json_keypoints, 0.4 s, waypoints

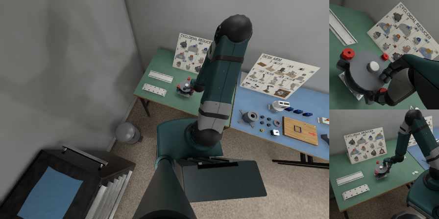R 478 -86 131, 0 0 -100, 97 -23 0, 34, tips 14 20 125, 21 69 126, 4 69 125. Base. Camera -5 170 926, 36 -2 -93, -7 -100 0
{"arm": {"points": [478.4, -85.8, 250.9, 452.1, -79.8, 130.9, 504.6, -92.3, 130.9], "thumb": [13.6, 20.0, 124.7], "index": [20.8, 68.9, 125.5], "middle": [4.4, 69.0, 125.1]}, "base": [0.0, 0.0, 0.000]}

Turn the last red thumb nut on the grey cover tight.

{"arm": {"points": [447.2, -92.0, 251.0, 422.9, -85.5, 131.0, 470.8, -98.9, 130.9], "thumb": [15.0, 24.5, 124.5], "index": [20.7, 68.5, 125.5], "middle": [4.4, 69.3, 125.2]}, "base": [0.2, 0.0, 0.000]}
